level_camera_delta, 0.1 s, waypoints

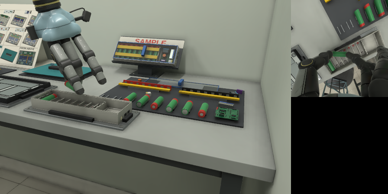R -196 183 659, 19 97 14, 62 -1 -79, 39, tips 0 -33 176, 30 113 166, 0 30 178, -30 113 166. Base. Camera 269, 1 34 94, 100 -2 0

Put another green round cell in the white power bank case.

R488500496502524497485t500504500i500500500m500496499r500500500 B501500500
